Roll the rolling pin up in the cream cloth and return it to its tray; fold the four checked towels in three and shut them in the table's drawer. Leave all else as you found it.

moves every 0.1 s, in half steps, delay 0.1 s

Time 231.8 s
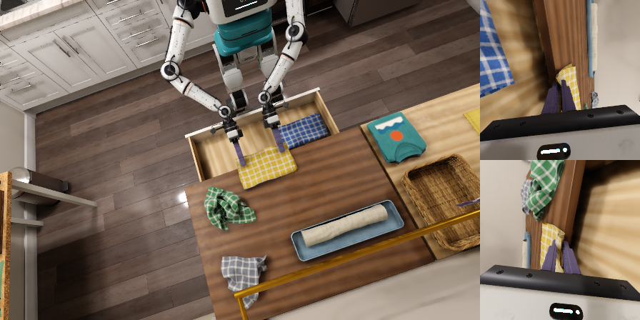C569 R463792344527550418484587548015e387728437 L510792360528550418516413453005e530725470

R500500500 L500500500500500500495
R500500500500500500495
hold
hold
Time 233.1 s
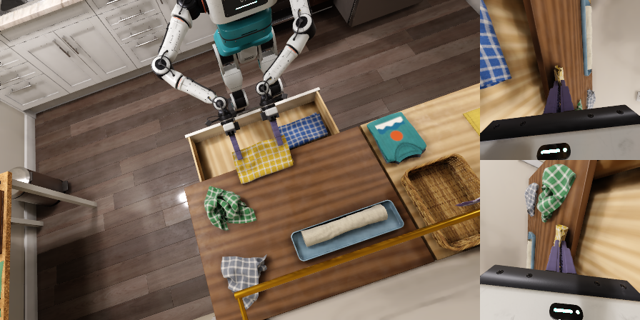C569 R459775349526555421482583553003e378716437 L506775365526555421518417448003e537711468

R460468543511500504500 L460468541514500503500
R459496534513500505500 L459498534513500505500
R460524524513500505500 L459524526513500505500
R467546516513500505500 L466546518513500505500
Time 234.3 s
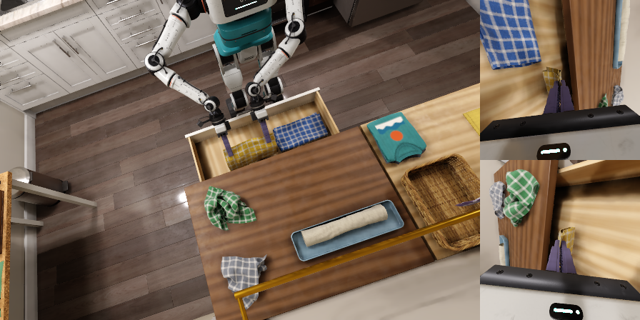C569 R447795358521574436476568570003e375716439 L494795374522574436523433430003e527720469

R495542515515500505500 L495542513515500505500
R493540521515500505500 L495540521515500505500
R492540525515500505500 L491542526515500505500
R490544530517500506500 L490542530515500505500
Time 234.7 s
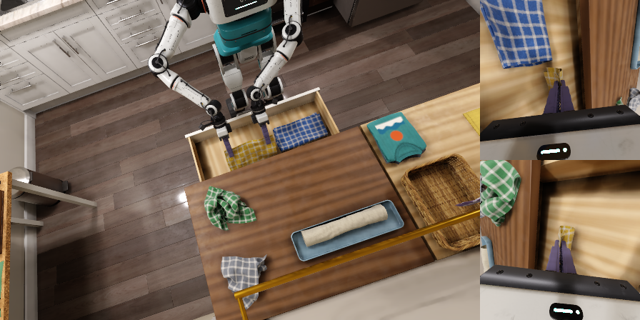C569 R446804362518581444474559577003e377717438 L493805378519581445526441423003e524724470

R488544534517500506500 L488544534515500505500
R488542534515500505500 L488542534515500505500
R489538532515500505500 L489538532517500506500
R490530528513500505500 L493528527513500505500
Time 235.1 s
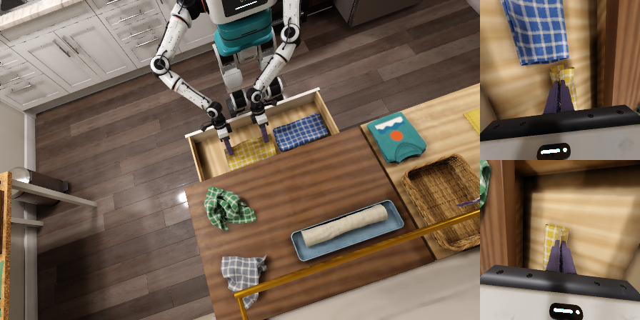C569 R443813369515588454472548583003e378719438 L490813385515588454528452417003e523728471

R492522523509500503500 L494522523508500503500
R495518520506500502500 L495518520506500502500
R495516520506500502500 L494516517508500503500
R495512515506500502500 L495512515508500503500
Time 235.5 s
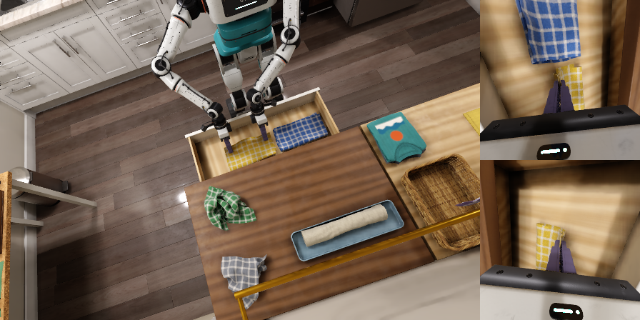C569 R442818374513590459471543585003e378720438 L489818389514590459529457415003e523730472

R494506511506500500500e501494498 L495508513506500502500
R496502505
R499500502502500501500
hold
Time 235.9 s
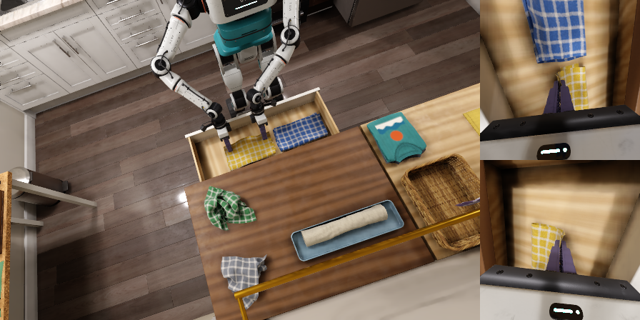C569 R441818375513591461471541586003e378719438 L488819391513591461529459414003e523730472

hold
hold
R500500500502500501510 L500500500502500501510
R500498500502500501514 L499498502502500501514
R499496502502500501500 L499498504504500501500
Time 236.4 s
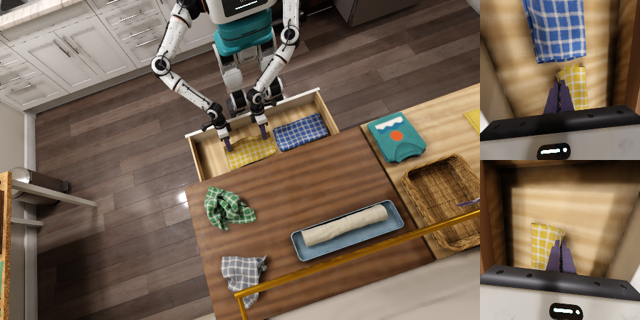C569 R441818375513592462471540587017e379719438 L488819391513591462529460413014e523730472

R499496504504500501509 L499496504504500501512
R499494504 L499494504504500501500
R501492504502500501505 L498490506502500501505
R497484508 L497484508
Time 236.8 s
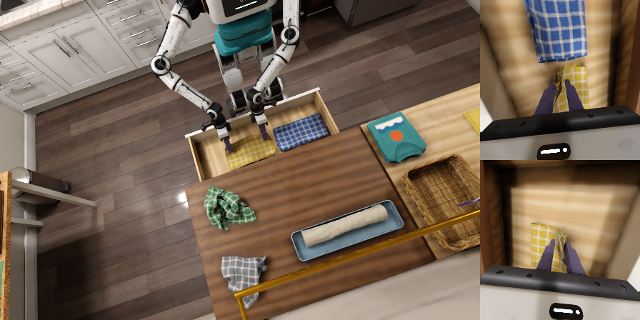C569 R441817376512592464470538588031e379718437 L488817392512592464530462412031e524729472

R496476511502500501505 L497476509500500500505e516478491
R495466513 L498466512e522476491
R497458516500500500500 L497458516e526474492
R498448518498500499500 L497448514500500500500
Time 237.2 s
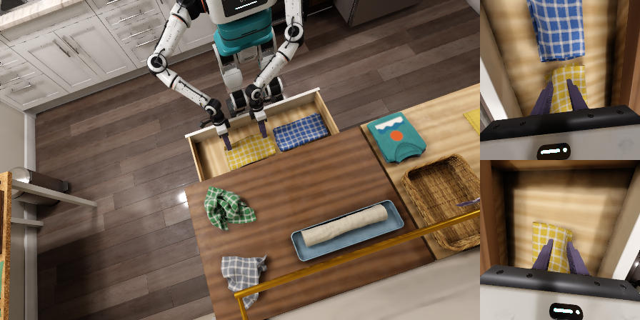C569 R440810379512593464470538588036e375715439 L487810395512592464530462412036e529724470

R499440523496500499500 L502438511498500499500
R501428528496500499500 L508428513496500499500
R504426531496500499500 L510426514497500497500
R504452520 L508452509
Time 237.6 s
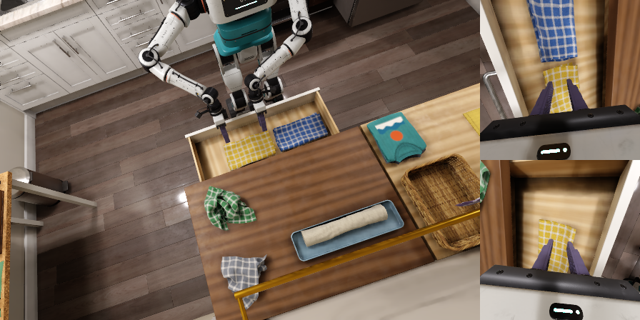C569 R441795385513591461471541586036e368709442 L488795397513591461529459413036e537716469

L503484503500500500500
R500500500
hold
R500496500 L496498505500500500491
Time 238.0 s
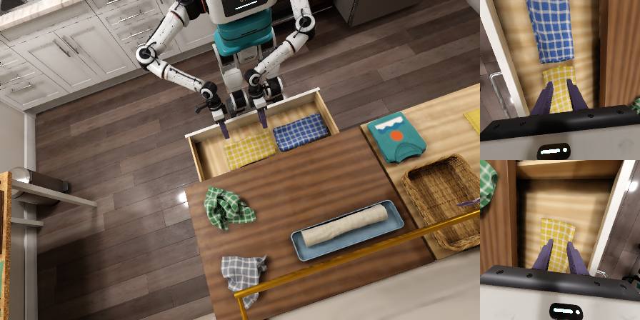C569 R441793386513591461471541586036e367708442 L489793398513591461529459414036e538715469

R495484502504500501500 L487488532498500499500
R488468504508500503503 L480476559496500499482e521480501
R484458503509500503500 L478474571496500499500e517478500
R481456500511500504500e495472502 L478482571497500497473e511484499
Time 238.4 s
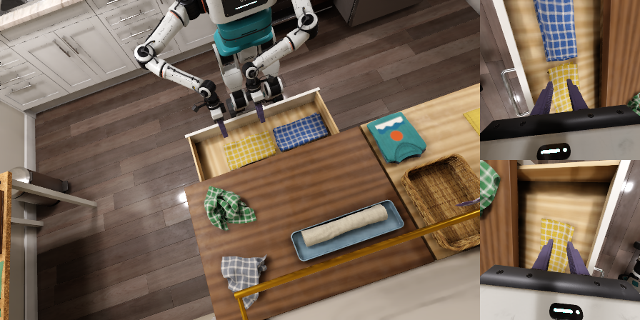C569 R438787386512593465470537588036e366705443 L485789408513590459529457415018e541712469

R477456499511500504500 L480490565497500497500
R478452497509500503503 L480492559496500499492
R478450497509502503500 L482494553496498499500
R477450494511502504500 L483502549496498499500
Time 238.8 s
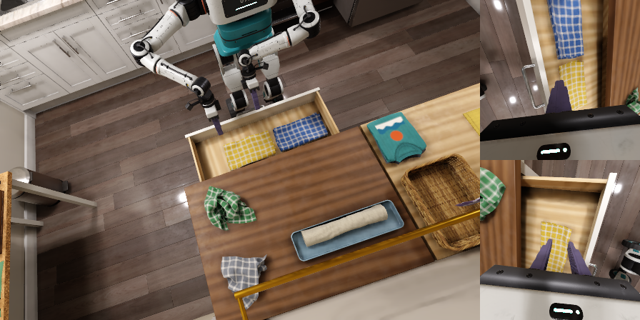C569 R434776386509596473470529591040e365700444 L480787421515588455528453416000e542711469

R472448488513500505500 L484514547492500497500
R471446486515500505500 L485524544487500495500
R471444480515500505500 L488538534483500494500
R472444476515500505500 L492550525483500494500
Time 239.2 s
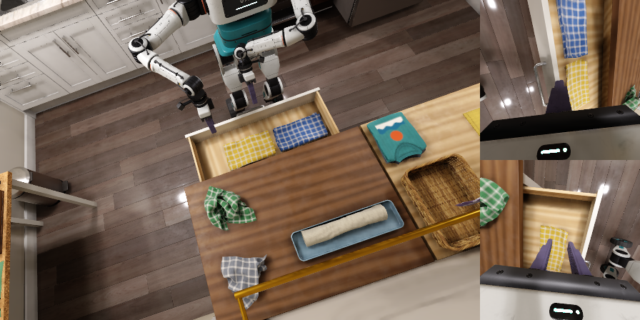C569 R427765383506598483469518593040e366697443 L477792430517583447527445421000e538715469

R475444474515500505500 L496562511486500493500
R477444475516500508500e539470479 L500568500487500495500e470538507
R481452481516500508500 L501562496487500495500
R486464487515500505500 L501548496489502496500
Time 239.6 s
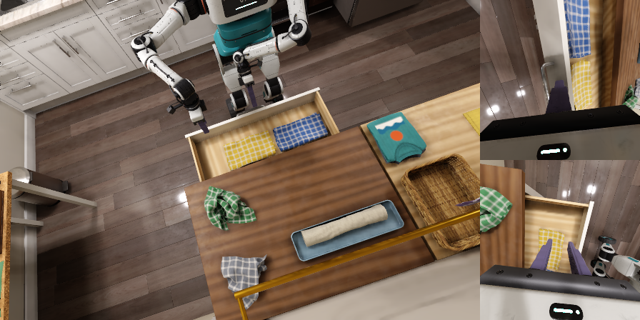C569 R423753378502600496468505595040e374691439 L477805431521576439525435428000e531723470

R492482493509500503500 L502528494
L504508489498500499500
L506500483
L507500479
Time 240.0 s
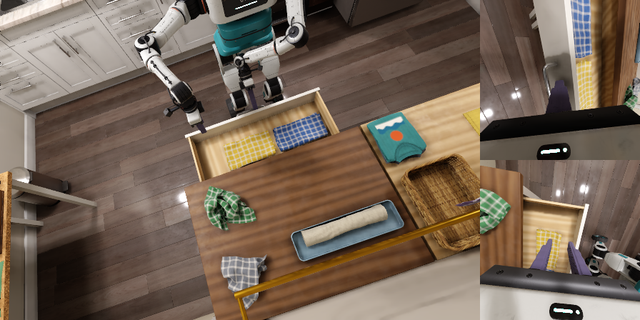C569 R422750377500600500468500595040e377690437 L478809429522574436523433430000e530726471

hold
L502500494
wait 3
B501500500
B503500500
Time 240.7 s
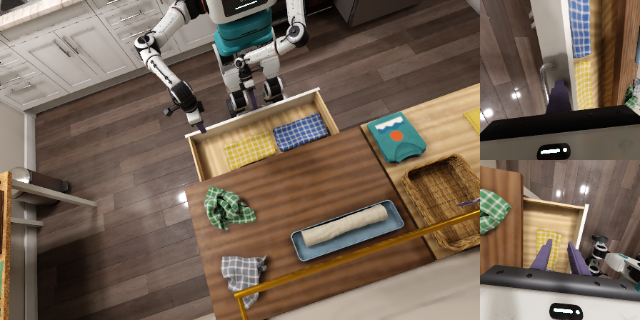C569 R422750377500600500468500595040e377690437 L478809428521574437524433429000e531725471

B505500500
B507500500
B508500500
B509500500
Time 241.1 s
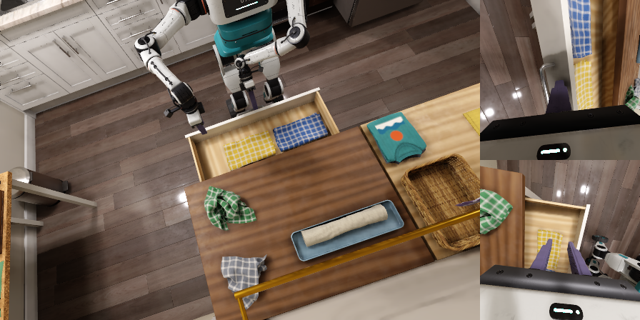C569 R422750374500600499468501595040e378690435 L478809427521575437524434429000e532726468

B509500500
B510500500
B510500500
B510500500
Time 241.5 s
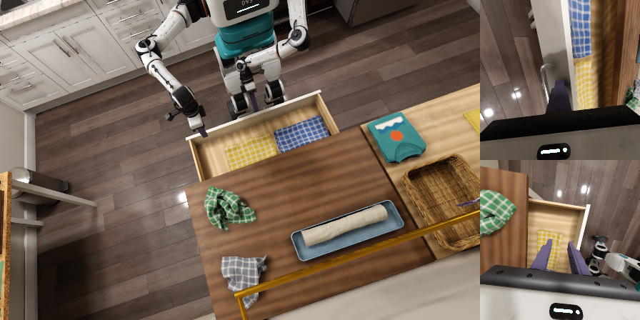C569 R424750370500600499468501595040e379690431 L480809423521575438524434429000e533726464

B510500500
B509500500
B508500500
B508500500
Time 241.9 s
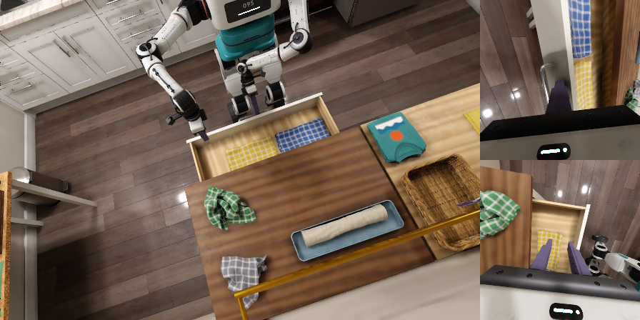C569 R425750366500600500468500595040e381690427 L481809419521575438524434429000e534726460

B507500500
B505500501
B503500501
hold
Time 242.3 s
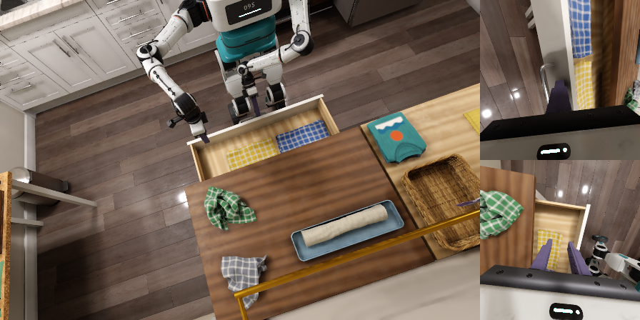C569 R426750364500600500468500595040e382690424 L482809417521575438524434429000e535726458

L508500482
B502500500
B504500500
B505500500
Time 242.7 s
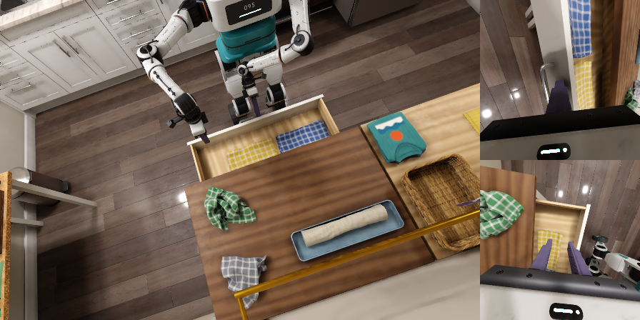C569 R426750363500600499468501595040e382690424 L482809416521575438524434429000e535726457

B506500500
B507500500
B509500500
B510500500
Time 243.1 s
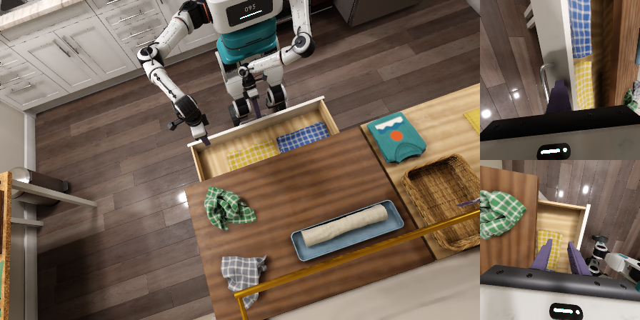C569 R427750361500600499468501595040e383690421 L483809414521575438524434429000e536726454

B510500500
B510500500
B510500500
B510500500
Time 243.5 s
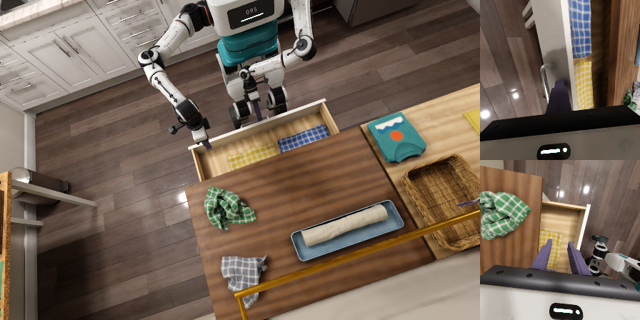C569 R429750356500600499468501595040e384690417 L484809409521575438524434429000e538726450

B509500500
B508500500
B507500500
B506500500
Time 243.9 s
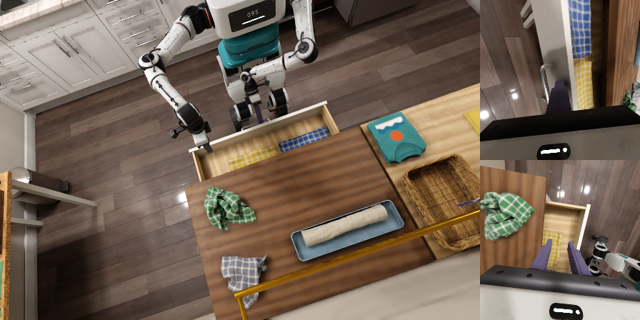C569 R430750353500600500468501595040e385690413 L485809406521575438524434429000e539726447

B505500500
B503500500
hold
B501500500
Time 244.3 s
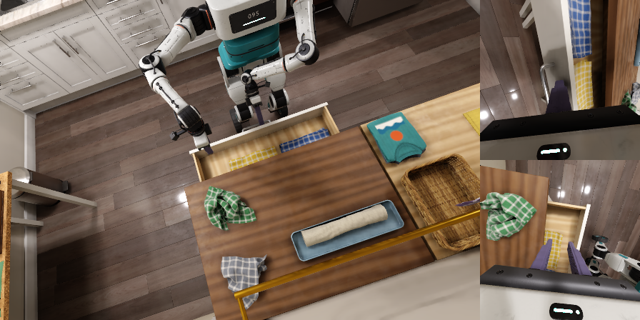C569 R430750351500600500468500595040e386690412 L486809404521575438524434429000e539726445

B502500500
B504500500
B505500500
B507500500
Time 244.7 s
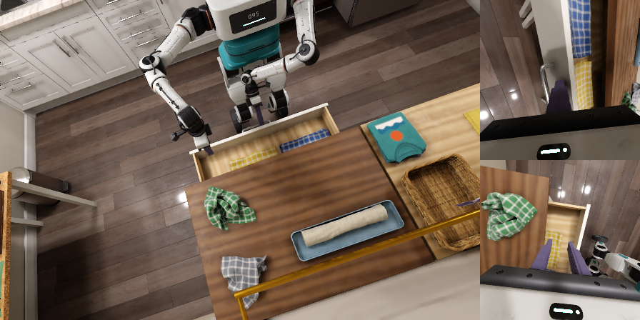C569 R431750350500600499468501595040e386690410 L486809403521575438524434429000e540726444

B508500500
B509500500
B509500501
B510500501
